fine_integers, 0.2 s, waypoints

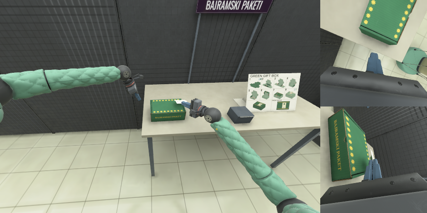R 773 -211 158, 80 57 -17, 21 0 98, 0. L 847 91 162, 6 -33 -94, -98 -18 0, 0. Base. Camera 149 -7 643, 78 -6 -63, -7 -100 0
77299,-21119,15846,10558,17835,15990,29,84694,9061,16167,22257,-18494,3863,0,0,0,0

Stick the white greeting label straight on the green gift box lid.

79292,-15725,15637,10718,17957,15922,0,84696,9090,16166,22259,-18495,3869,0,2,6,-1
